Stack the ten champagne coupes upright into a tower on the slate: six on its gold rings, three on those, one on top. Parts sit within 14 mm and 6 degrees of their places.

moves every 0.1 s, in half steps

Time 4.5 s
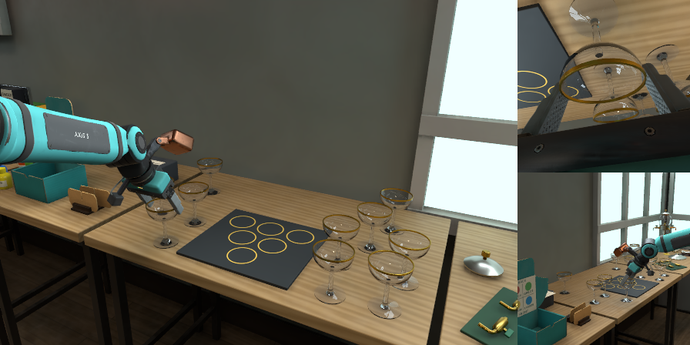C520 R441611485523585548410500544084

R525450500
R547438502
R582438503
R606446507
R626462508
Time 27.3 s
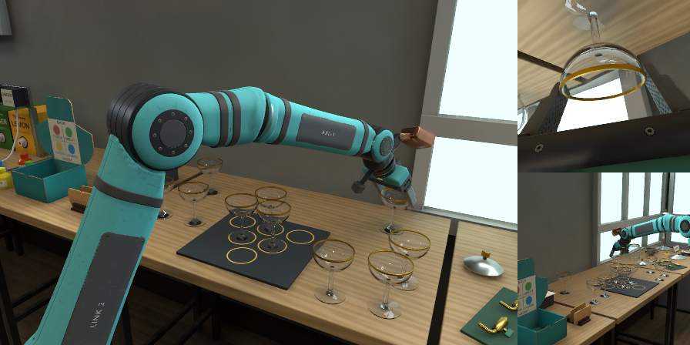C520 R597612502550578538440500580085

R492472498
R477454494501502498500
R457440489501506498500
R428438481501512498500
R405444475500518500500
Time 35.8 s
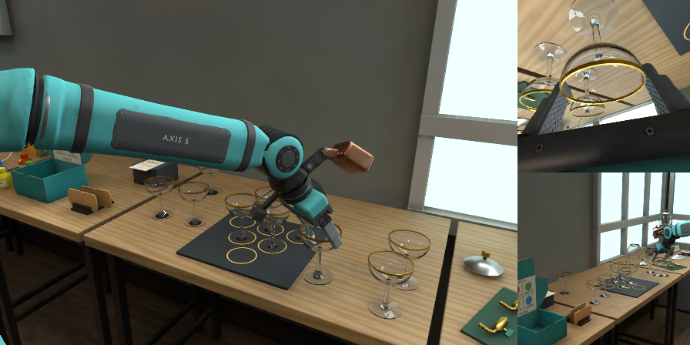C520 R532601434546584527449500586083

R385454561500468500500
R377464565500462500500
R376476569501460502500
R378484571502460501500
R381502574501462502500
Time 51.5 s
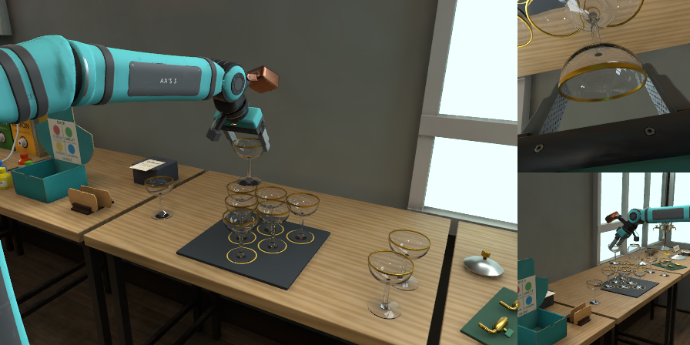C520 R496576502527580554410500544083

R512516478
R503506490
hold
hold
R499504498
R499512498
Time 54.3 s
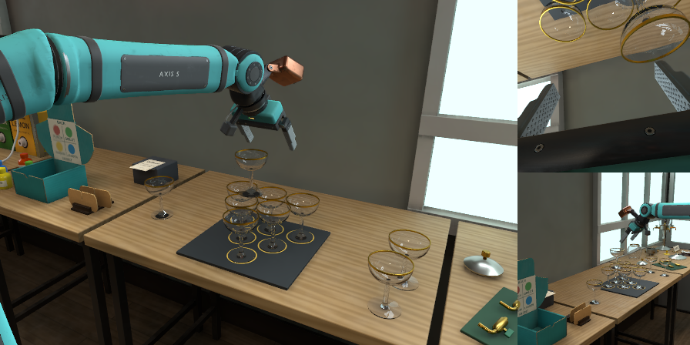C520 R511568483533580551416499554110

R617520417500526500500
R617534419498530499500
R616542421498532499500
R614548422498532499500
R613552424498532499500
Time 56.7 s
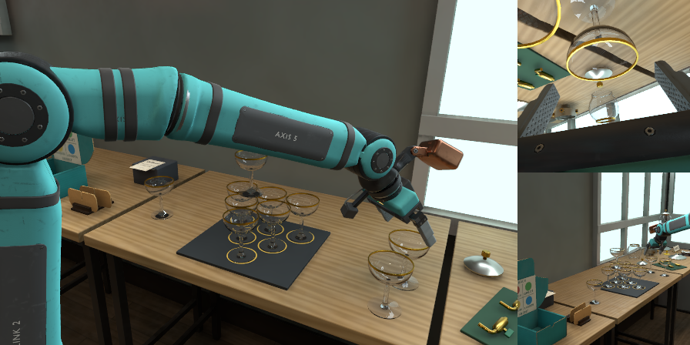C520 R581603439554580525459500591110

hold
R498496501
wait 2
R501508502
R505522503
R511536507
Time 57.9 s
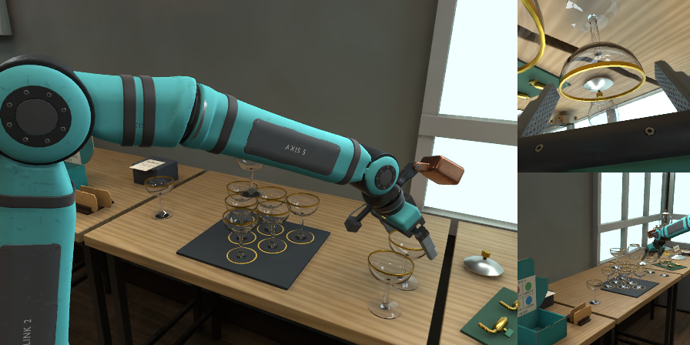C520 R584612441554580525459500591110

hold
R498496501500500500470
hold
hold
hold
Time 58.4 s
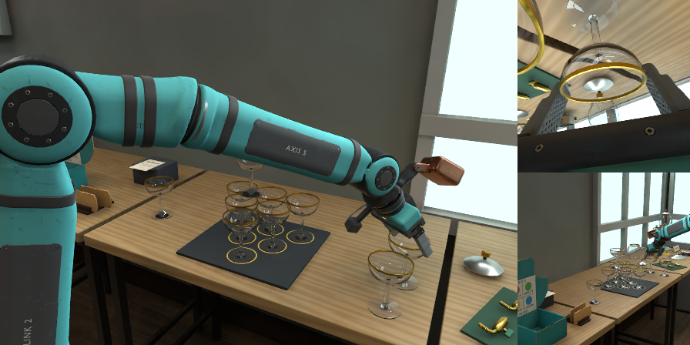C520 R584612441554581525459500591085

R496496499
R496484501
R491468502
R480442511
R463422523500502500500
R442410539500506500500
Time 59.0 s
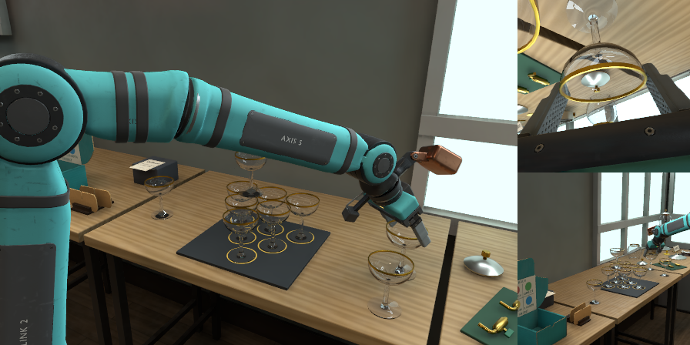C520 R581604443554581525459500591085

R425410550500510500500
R411412561501512498500
R404420566501514498500
R401424569500514500500
R401430569500514500500
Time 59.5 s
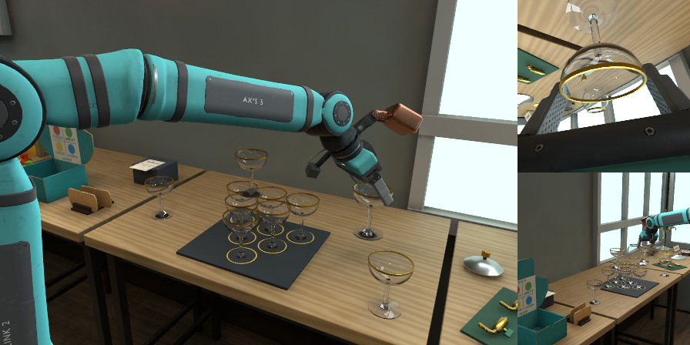C520 R563587455556580519468500595085

R401430571500514500500
R401436571500516500500
R396444572500516500500
R393456575500516500500
R391472577500514500500
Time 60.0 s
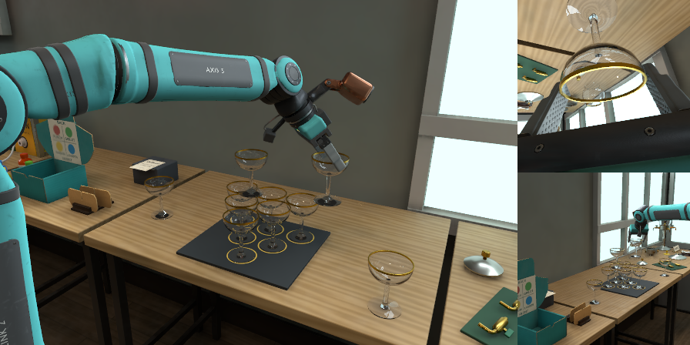C520 R542574471558580512479500598085

R393486577500512500500
R404504568502508501500
R419518557502506501500
R442526539501504502500
R462528525499502502500
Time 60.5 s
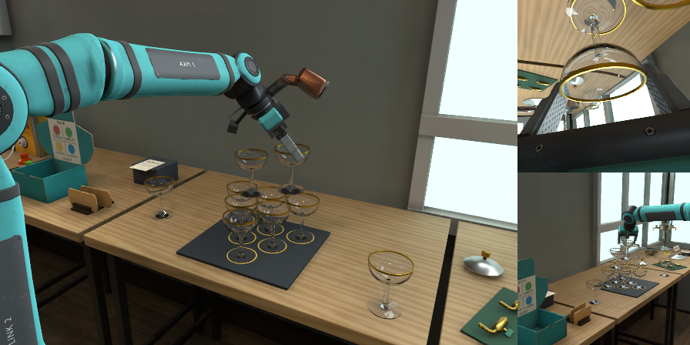C520 R522575486559580509486500599085

R481518509
R491508502
hold
hold
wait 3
R501496496
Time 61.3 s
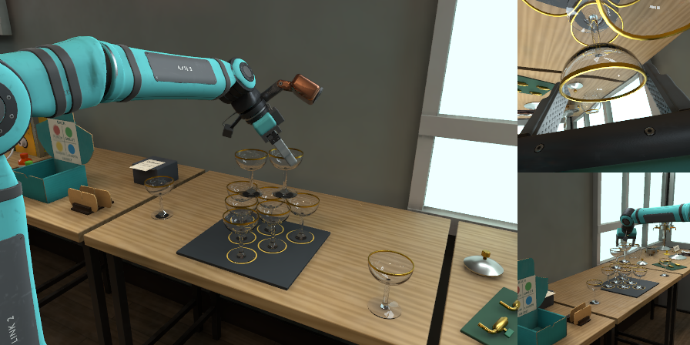C520 R520578487558581508486500599085

hold
hold
hold
R496504499
R494512500
R491518502
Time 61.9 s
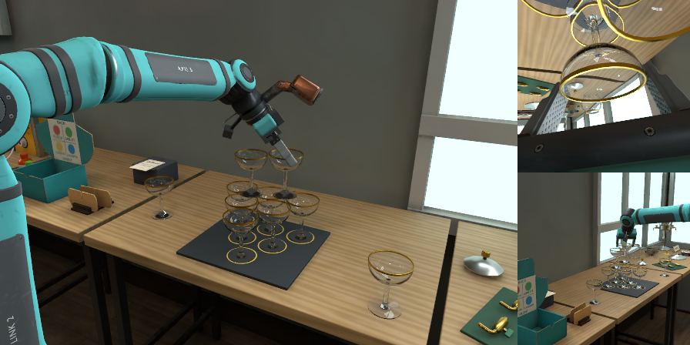C520 R520579487558581508486500599085

R491518502
R492514500
R494508498
R496502499
hold
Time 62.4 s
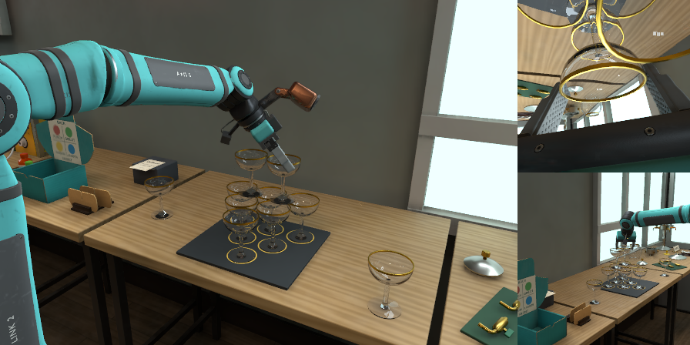C520 R519582488559581508486500599085

hold
hold
R501498498500500500525
hold
hold
hold
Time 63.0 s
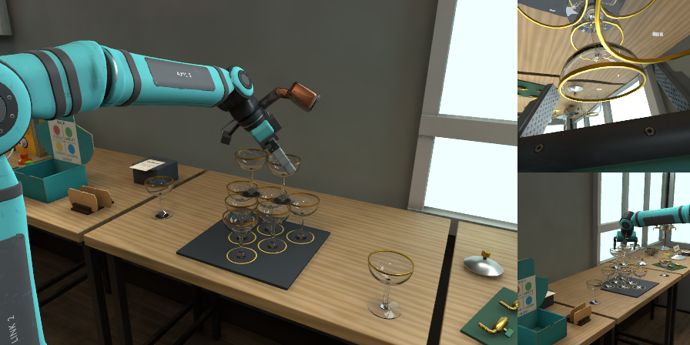C520 R519582488559581508486500599110

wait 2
R495484497
R491470494
R491448485
R498438475
R518434455500498500500
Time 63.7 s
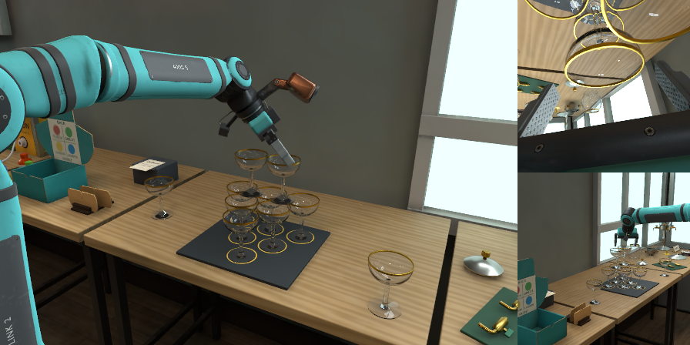C520 R518576486559581508486500599110

R538440436500496500500
R558460412499494502500
R569482396499492502500
R573508389499492502500
R570524384500490500500
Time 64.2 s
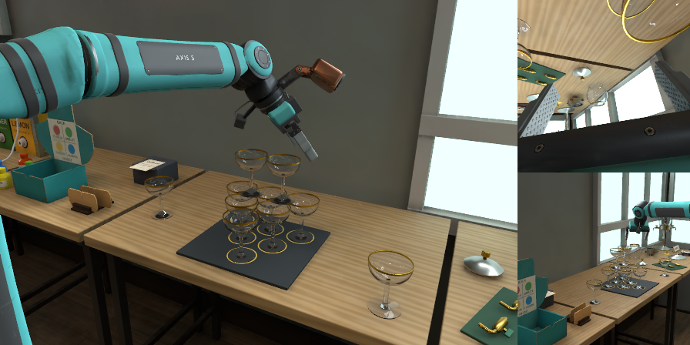C520 R529569468557582511481500598110

R565538387500490500500
R565548389500490500500
R564556393499490502500
R563564395499490502500
R562568398499490502500
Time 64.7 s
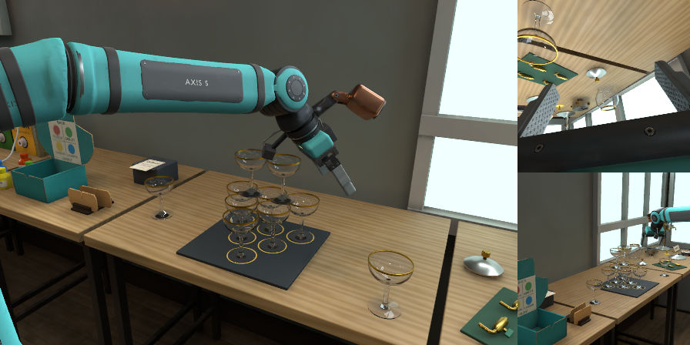C520 R544579444555582515474500596110

R562570400498490499500
R563570403498492499500
R564572407498492499500
R557568418499494502500
R551560433
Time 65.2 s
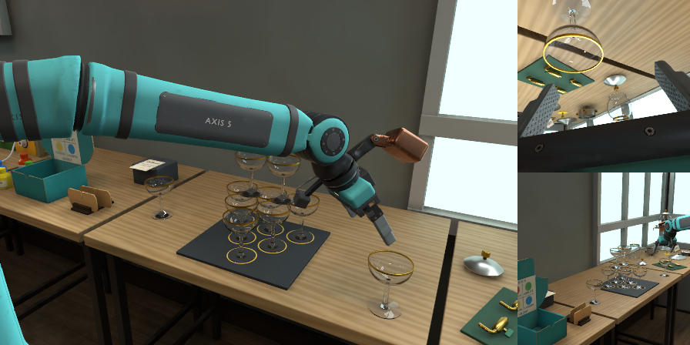C520 R558595424553583519467500594110

R538546452500498500500
R527532470
R512518485
hold
hold
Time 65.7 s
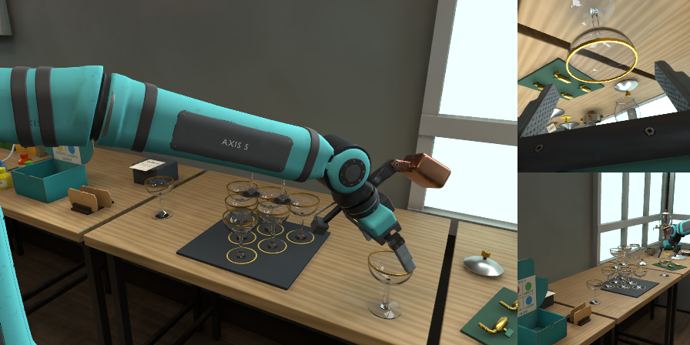C520 R564603417553583519466500594110

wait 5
R498496501
hold
hold
hold
R502510501
R505522503
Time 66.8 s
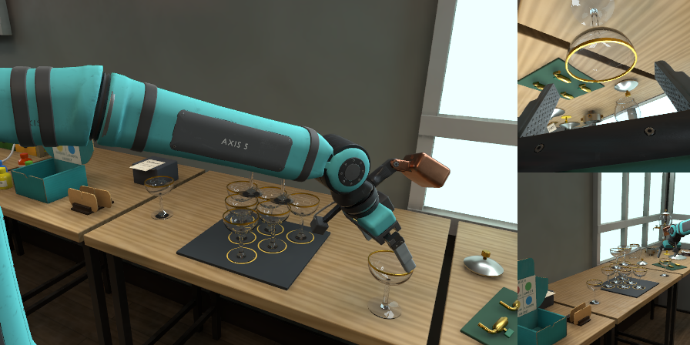C520 R563603417553583519466500594110

R511538505
R515542506
R513536506
R510526503
R504512501
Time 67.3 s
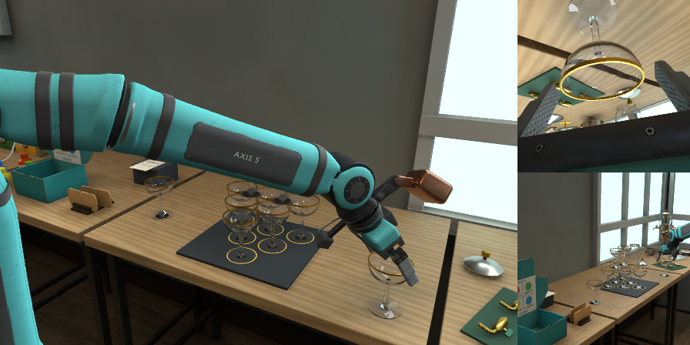C520 R566611418553583519466500594110

R500504500
hold
R498498499500500500470
hold
hold
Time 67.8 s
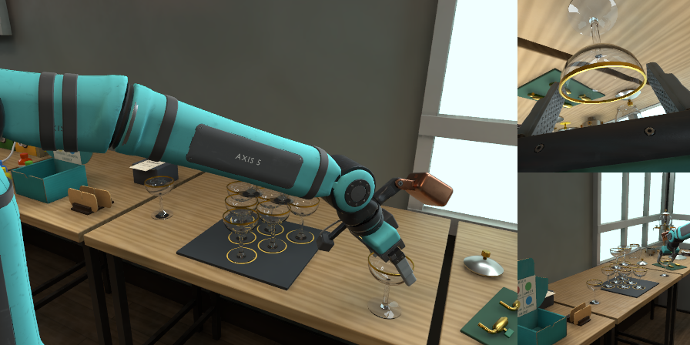C520 R567612418553583519466500594084

hold
R498494501
R496484501
R491468504
R478446513500498500500
R460428525500494500500
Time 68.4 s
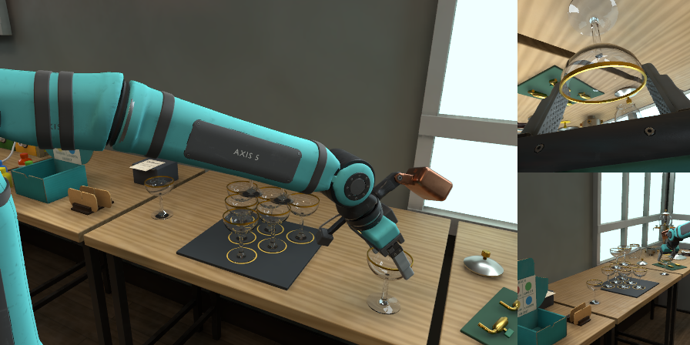C520 R566608419552583519466500594084

R437418541500488500500
R420416553500482500500
R407420562501476498500
R399428568501474498500
R394434571500470500500
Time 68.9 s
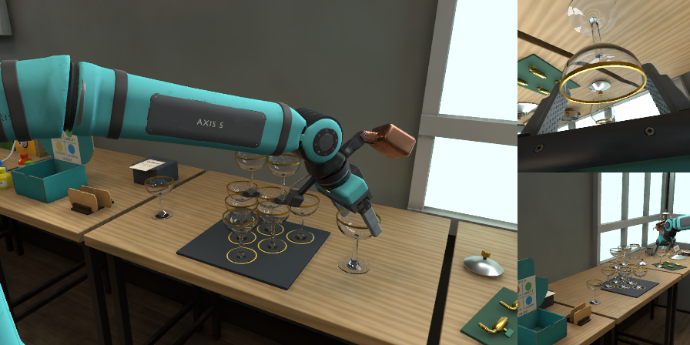C520 R549592430550583525454500589084

R394438573502468501500
R394438571502468501500
R394438571502466501500
R392440573500466500500
R391442575500466500500
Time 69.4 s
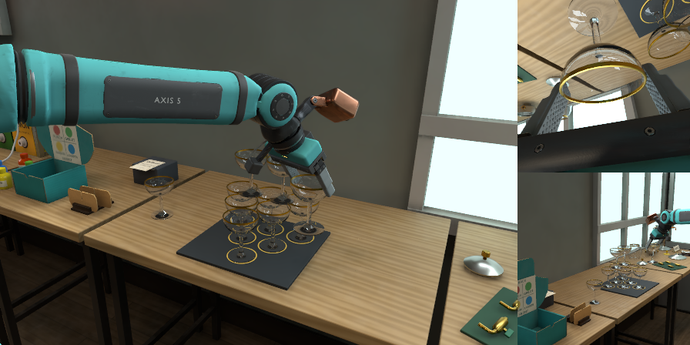C520 R527579446542583536434501575084

R392450579502468501500
R394458582502470501500
R398474589501472502500
R403492592501474502500
R419510586502478501500
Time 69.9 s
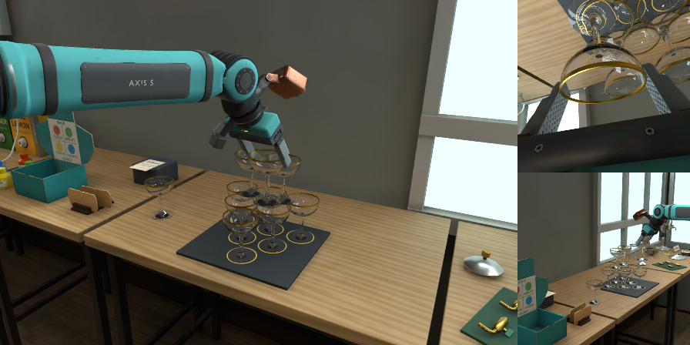C520 R505572464533583545419500559084

R439526575502482501500
R463532554
R483532535499494502500
R495520517
hold
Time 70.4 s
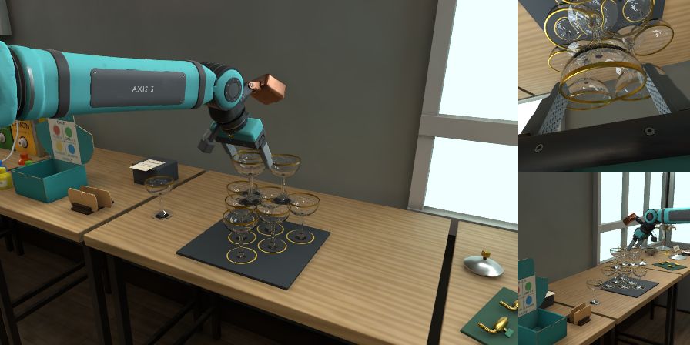C520 R497578476529583547415500552084

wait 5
R499498496
hold
hold
hold
R501504502
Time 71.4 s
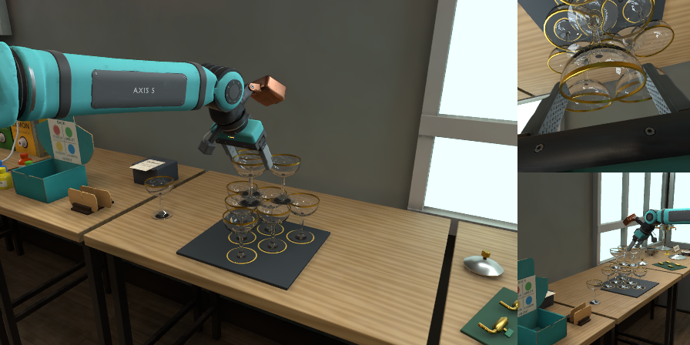C520 R497578476529583547415500552084

R503510505
R503518505
R503518505
R501514502
R499510502
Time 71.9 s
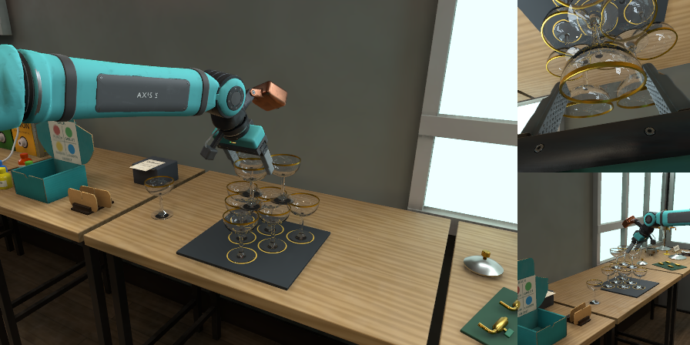C520 R498582477529583547415500552084

hold
hold
hold
R499498498500500500526
hold
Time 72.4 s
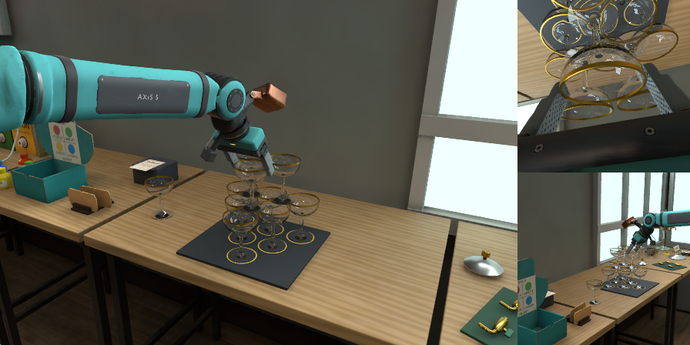C520 R498583478529583547415500552097

hold
hold
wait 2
R497486495
R492470492
R482450489
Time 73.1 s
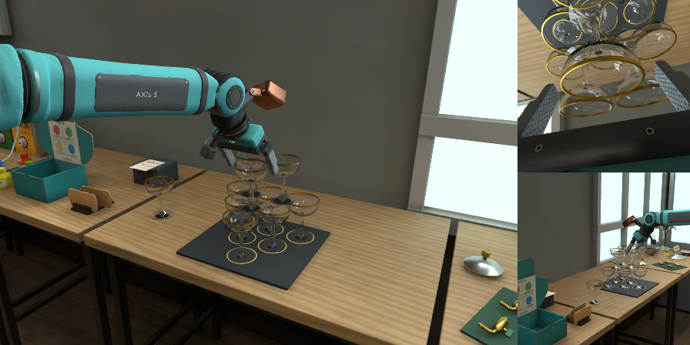C520 R497580477529583547415500552110

R469438494500498500500
R450436508501496498500
R430442523501494498500
R408460542500494500500
R392478556502492501500
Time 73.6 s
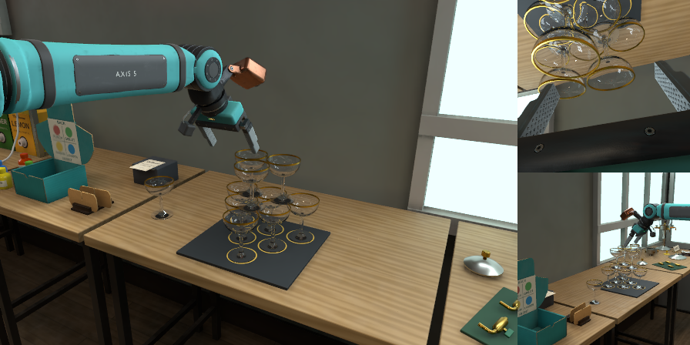C520 R484568481528583548413501550110

R385502567502490501500
R384520571502490501500
R388538572500488500500
R392550573499488502500
R396560572501488502500
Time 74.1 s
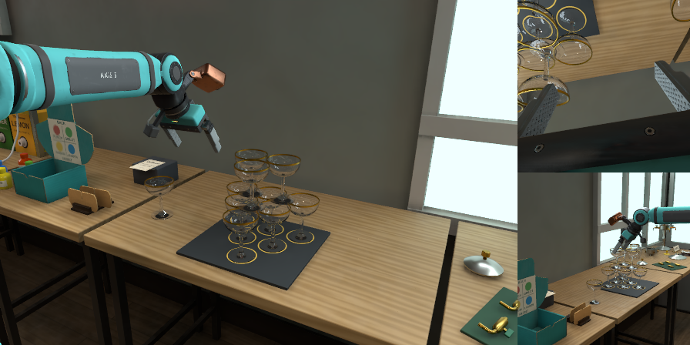C520 R460575497525583550410501543110

R401566571502488501500
R403572570502488501500
R405574570502488501500
R407574571501490502500
R410574567501490502500
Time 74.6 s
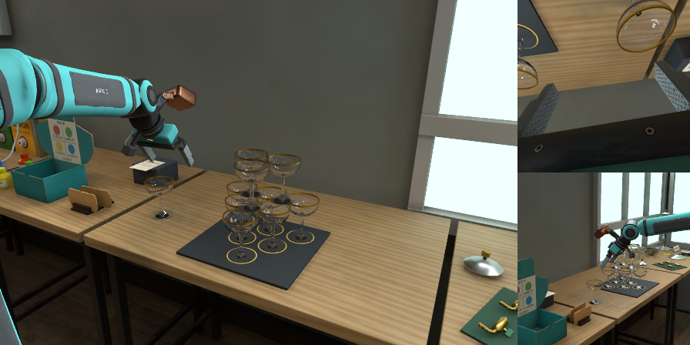C520 R439590513520582553406500535110

R422570562500492500500
R436562553500494500500
R456548540
R472534526501498502500
R486518513
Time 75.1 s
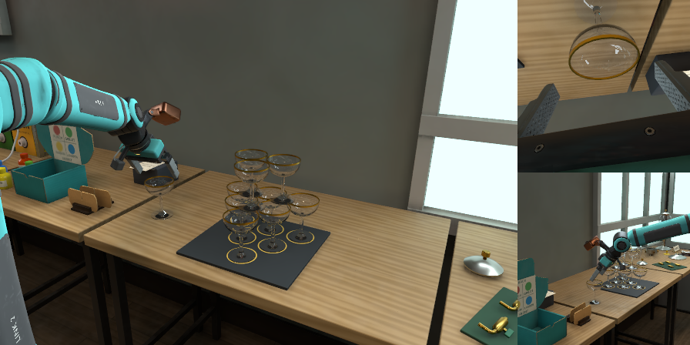C520 R428602523519583553405500532110

hold
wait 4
R501496496
hold
hold
R502508501
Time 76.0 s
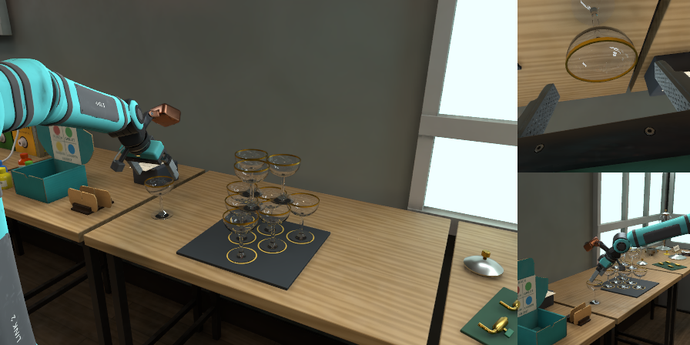C520 R428603523518582554405500532110

R502520507
R505536512
R507540514
R505536512
R504526509
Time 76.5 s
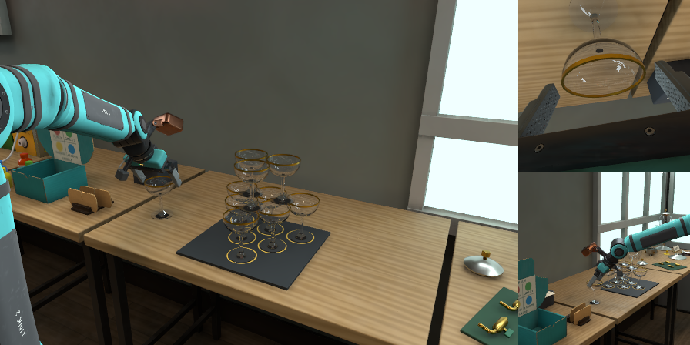C520 R429611526518582554405500532110

hold
R500504500
hold
R499498498500500500470
hold
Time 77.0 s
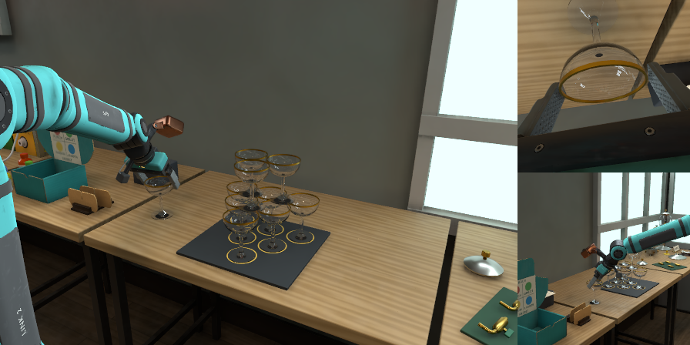C520 R429612527518582554405500532086

hold
hold
R501494498
R501484496
R505466495
R513440491
